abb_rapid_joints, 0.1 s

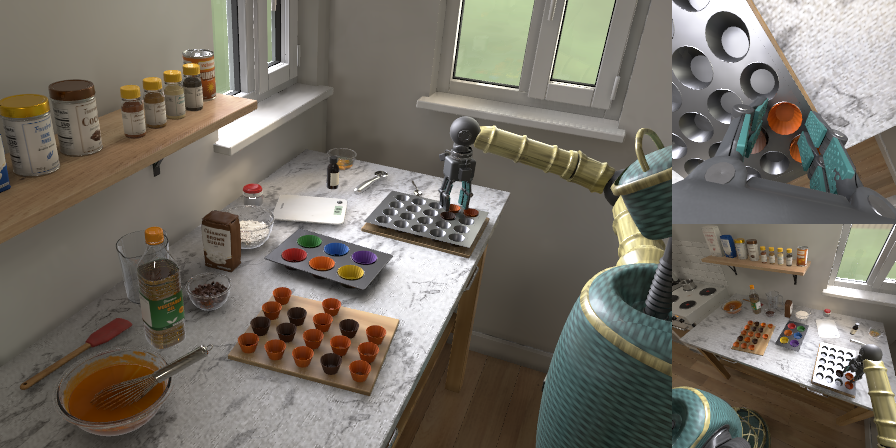R joints 108 73 87 98 97 103 -115, 686 -546 60, 1 0 -100, -64 -77 -1, 52. Torso joints 437. Base. Camera 18 1096 913, 49 -73 -48, -82 -57 4
MoveAbsJ [107.9,73.3,86.7,97.6,96.9,102.7,-115.5], vmax, fine, tool0;
g_MoveTo 52.0;
Set_torso [437.0];
Set_base [0.0,0.0,0.0];

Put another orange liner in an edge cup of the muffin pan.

MoveAbsJ [108.9,72.2,87.0,97.5,97.7,103.8,-114.3], vmax, fine, tool0;
Set_base [0.1,0.0,0.0];
